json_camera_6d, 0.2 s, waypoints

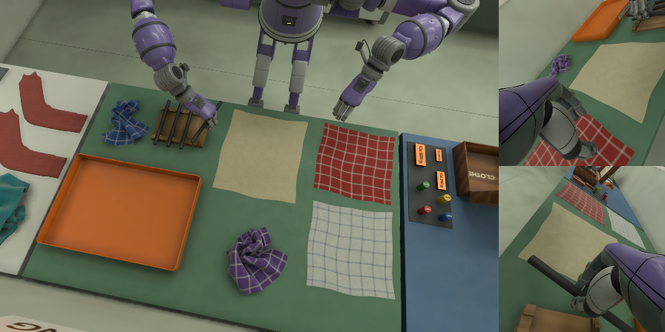R -152 -169 1030, -2 37 93, 90 41 -14, 8, tips 16 33 124, 21 57 125, 4 56 125, -12 56 121. L 319 -198 960, -1 38 92, 65 -70 30, 45, tips 15 -17 124, 21 -77 126, 4 -77 125, -12 -78 122. Base. Camera 971, 2 -38 -93
{"right": {"position": [-0.152, -0.169, 1.030], "rotation": [0.429, -0.834, 0.347, 0.903, 0.406, -0.139], "gripper": 0.008, "thumb": [0.016, 0.033, 0.124], "index": [0.021, 0.057, 0.125], "middle": [0.004, 0.056, 0.125], "ring": [-0.012, 0.056, 0.121]}, "left": {"position": [0.319, -0.198, 0.960], "rotation": [-0.757, -0.608, 0.239, 0.653, -0.697, 0.296], "gripper": 0.045, "thumb": [0.015, -0.017, 0.124], "index": [0.021, -0.077, 0.126], "middle": [0.004, -0.077, 0.125], "ring": [-0.012, -0.078, 0.122]}, "base": [0.000, 0.000, 0.000]}

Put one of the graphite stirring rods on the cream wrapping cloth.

{"right": {"position": [-0.128, -0.168, 1.025], "rotation": [0.572, -0.755, 0.322, 0.820, 0.535, -0.202], "gripper": 0.000, "thumb": [0.016, 0.047, 0.120], "index": [0.020, 0.051, 0.122], "middle": [0.005, 0.052, 0.123], "ring": [-0.013, 0.054, 0.121]}, "left": {"position": [0.319, -0.198, 0.960], "rotation": [-0.757, -0.608, 0.239, 0.653, -0.697, 0.296], "gripper": 0.045, "thumb": [0.015, -0.017, 0.124], "index": [0.021, -0.076, 0.126], "middle": [0.004, -0.076, 0.125], "ring": [-0.012, -0.078, 0.122]}, "base": [0.000, 0.000, 0.000]}
